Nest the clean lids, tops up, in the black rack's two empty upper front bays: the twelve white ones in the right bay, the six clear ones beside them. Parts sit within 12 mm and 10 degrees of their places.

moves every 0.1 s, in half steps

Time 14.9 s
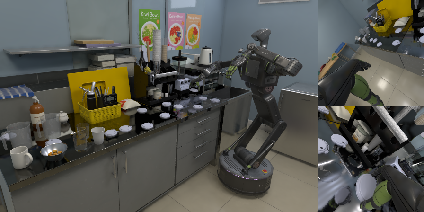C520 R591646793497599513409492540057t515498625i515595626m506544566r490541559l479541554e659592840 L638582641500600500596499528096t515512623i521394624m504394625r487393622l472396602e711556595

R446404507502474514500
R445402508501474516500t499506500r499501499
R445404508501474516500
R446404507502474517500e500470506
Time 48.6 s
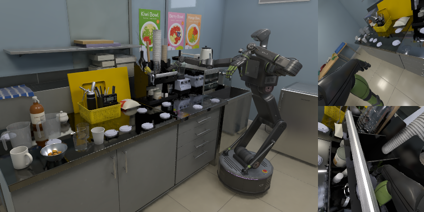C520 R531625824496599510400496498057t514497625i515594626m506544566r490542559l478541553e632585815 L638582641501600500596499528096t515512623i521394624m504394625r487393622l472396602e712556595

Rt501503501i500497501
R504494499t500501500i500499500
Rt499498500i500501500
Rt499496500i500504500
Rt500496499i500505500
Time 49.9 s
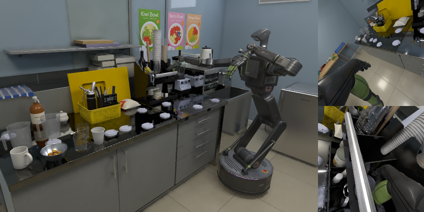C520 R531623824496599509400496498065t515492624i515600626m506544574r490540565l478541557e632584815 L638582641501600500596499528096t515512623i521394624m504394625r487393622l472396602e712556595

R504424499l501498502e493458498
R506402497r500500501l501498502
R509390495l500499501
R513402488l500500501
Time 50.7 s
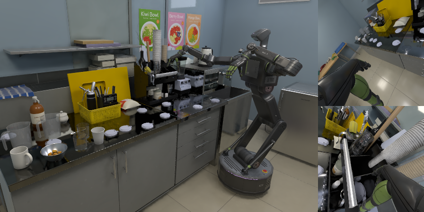C520 R537595818489599510401489497065t515492624i515600626m506544574r490540566l478539560e636578823 L638582641501600500596499528096t515512623i521394624m504394625r487393622l472396602e712556595

R558498445500498517500
R570506434499496520500
R576514426498496521500
R576522423498494521500e562506551
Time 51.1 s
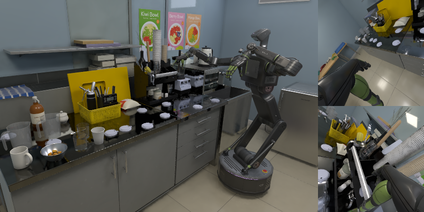C520 R550596805474596509403475495065t515492624i515600626m506544574r490540566l478539560e649584835 L638582641501600500596499528096t515512623i521394624m504394625r487393622l472396602e712556595

R572536421500488514500
R567548423500482503500
R559560428503476494500
R551566432505474490500
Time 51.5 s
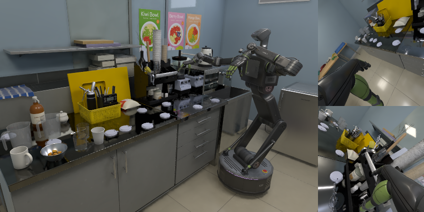C520 R564606789469595506406470483065t515492624i515600626m506544574r490540566l478539560e657585841 L638582641501600500596499528096t515512623i521394624m504394625r487393622l472396602e711556595

R547570433505474487500
R546572435505474487500
R546572435505474487500
R547574436505472487500
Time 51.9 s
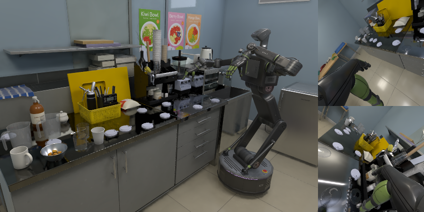C520 R574622775476597505409480464065t515492624i515600626m506544574r490540566l478539560e657589840 L638582641501600500596499528096t515512623i521394624m504394625r487393622l472396602e711556595

R546572438505474490500
R544572436505474490500
R544572436506474489500
R544572436505474487500e482534473
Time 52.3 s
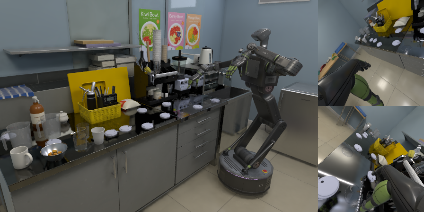C520 R584638761483599505417488446065t515492624i515600626m506544574r490540566l478539560e655596836 L638582641500600500596499528096t515512623i521394624m504394625r487393622l472396602e711556595

R546574438505474487500e482532473
R544574439505474490500
R540576443505476490500
R534574451503480492500
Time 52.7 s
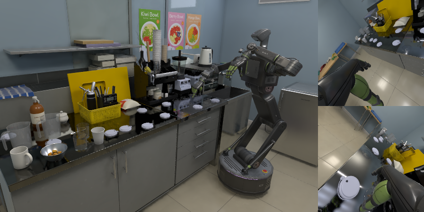C520 R593655748491599506428497431065t515492624i515600626m506544574r490540566l478539560e652604829 L638582641500600500596499528096t515512623i521394624m504394625r487393622l472396602e711556595

R522560471502488496500
R512542489501496499500
R504520499
hold
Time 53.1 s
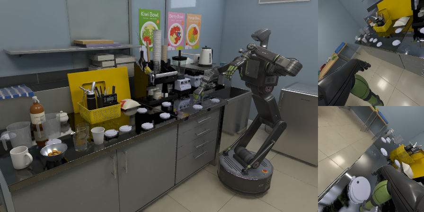C520 R596665744493600507432500427065t515492624i515600626m506544574r490540566l478539560e652609826 L638582641500600500596499528096t515512623i521394624m504394625r487393622l472396602e711556595

hold
hold
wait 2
R500498503
hold
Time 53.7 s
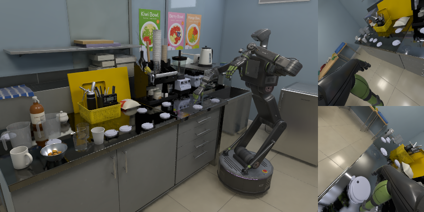C520 R596665744493600506432500427065t515492624i515600626m506544574r490540566l478539560e652609826 L638582641500600500596499528096t515512623i521394624m504394625r487393622l472396602e711556595

hold
hold
R501512499t501496499i500506498
R501526499500502500500
R501536499
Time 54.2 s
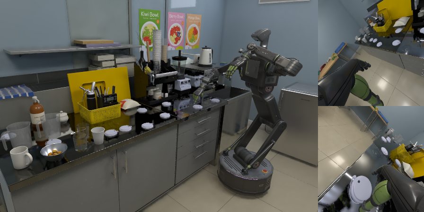C520 R596668744493600506431500427069t515489624i515603625m506544574r490540566l478539560e652610825 L638582641500600500596499528096t515512623i521394624m504394625r487393622l472396602e711556595

R500540500500502500500
R503536500t500499500
R503526500
R503512500499500501500
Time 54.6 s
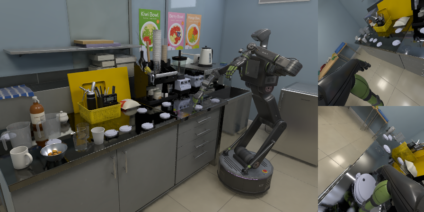C520 R596676743493600506431500428071t515488623i515604624m506544574r490540566l478539560e653613824 L638582641500600500596499528096t515512623i521394624m504394625r487393622l472396602e711556595

R501504501
hold
Rt500501500i500502499
Rt500508502i500495501
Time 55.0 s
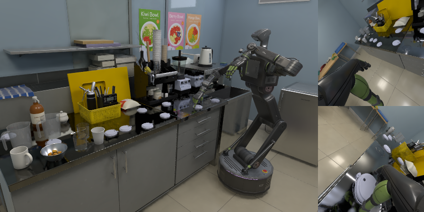C520 R596676743493600506431499428071t515487623i515603625m506544574r490540566l478539560e653614824 L638582641500600500596499528096t515512623i521394624m504394625r487393622l472396602e711556595

R501498501t500514502i500488501
R503494503t500515502i500488501
R503496503
Rt500499501i500502500
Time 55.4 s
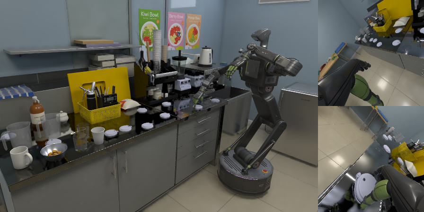C520 R596676744493600506431499428058t515497626i515595625m506544574r490540566l478539560e653613824 L638582641500600500596499528096t515512623i521394624m504394625r487393622l472396602e711556595

Rt500501501i500497501m500500498r500500498l500500498
Ri500496501m500500497r500500497
Rt500504501i500495501m500500497r500500497l501500497
Rm500500497r500500497
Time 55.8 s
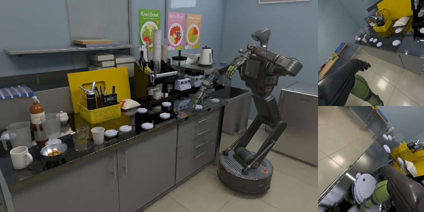C520 R596676743493600506431499428058t515496625i515594626m506544571r490540563l479539557e653613824 L638582641500600500596499528096t515512623i521394624m504394625r487393622l472396602e711556595

R501492501m500500497r500500497l501501498
R501482501m500500497l500500498
R500460503m500500497r500501498l500501498
R497432508
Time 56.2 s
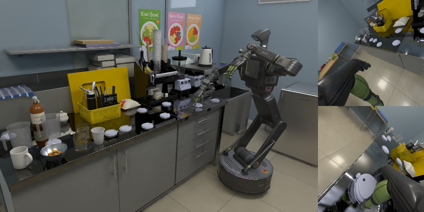C520 R596670744493600506431499428058t515496625i515594626m506544567r490541560l479540554e653612825 L638582641501600500596499528096t515512623i521394624m504394625r487393622l472396602e711556595

R491412517497504503500
R484406529497512506500r499501499l500500499
R475408543496518507500e502452531
R467414553495522510500
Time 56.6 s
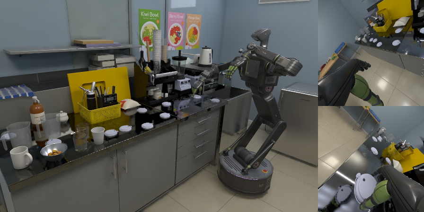C520 R591650751489599504424494435058t515496625i515594626m506544566r490541559l478541553e653603831 L638582641500600500596499528096t515512623i521394624m504394625r487393622l472396602e711556595

R463420560495524510500
R461424561495526510500
R460424563494526511500
R460424563494524511500
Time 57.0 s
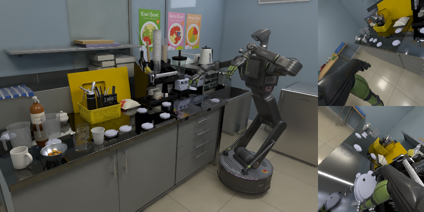C520 R581634765482598503414486451058t515496625i515594626m506544566r490542559l478541553e656594837 L638582641501600500596499528096t515512623i521394624m504394625r487393622l472396602e711556595

R459424564494524511500
R459426564497526511500
R460426563497526511500
R461426561494524511500
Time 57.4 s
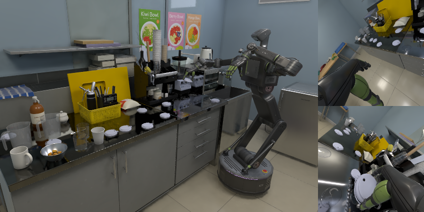C520 R572618779475597504408477469058t515496625i515594626m506544566r490542559l478541553e658588841 L638582641500600500596499528096t515512623i521394624m504394625r487393622l472396602e711556595

R460426563494524511500
R459426564497526511500
R457432565497526511500
R453440567495524510500
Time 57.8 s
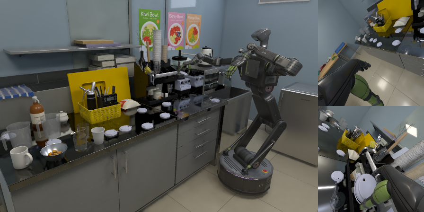C520 R562604793468595506406469487058t515496625i515594626m506544566r490542559l478541553e658585841 L638582641500600500596499528096t515512623i521394624m504394625r487393622l472396602e711556595

R443448571497520503500
R436458575500512489500
R431470573502506482500
R429478573503504480500e436482447
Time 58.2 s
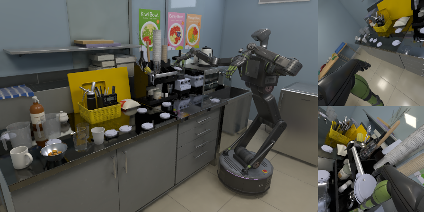C520 R547596809477597508403477495058t515496625i515594626m506544566r490542559l478541553e649584835 L638582641500600500596499528096t515512623i521394624m504394625r487393622l472396602e711556595

R432486567503504480500
R443488559503502483500
R449492551503502486500
R459492541503502492500
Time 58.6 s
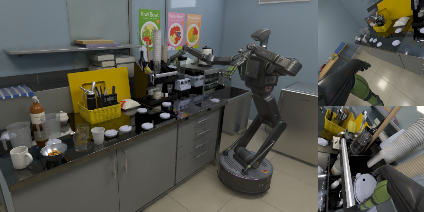C520 R535594822490599509400490497058t515496625i515594626m506544566r490542559l478541553e635577822 L638582641500600500596499528096t515512623i521394624m504394625r487393622l472396602e711556595

R472494529503502494500
R487496518504502496500
hold
R503496500501500501500
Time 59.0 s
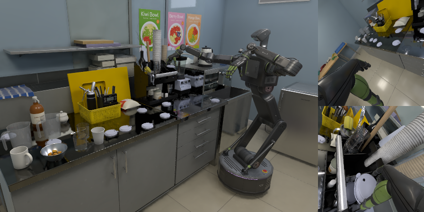C520 R532594825493599511400493498058t515496625i515594626m506544566r490542559l478541553e631570814 L638582641500600500596499528096t515512623i521394624m504394625r487393622l472396602e712556595

R503496500
hold
hold
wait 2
R506496497
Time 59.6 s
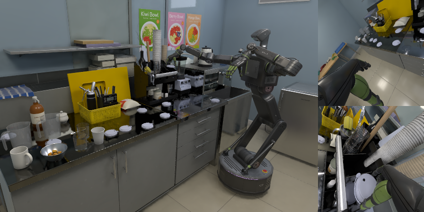C520 R531594825492599511400493498058t515496625i515594626m506544566r490542559l478541553e631570814 L638582641501600500596499528096t515512623i521394624m504394625r487393622l472396602e712556595

R507496496
hold
R504498499
hold
hold
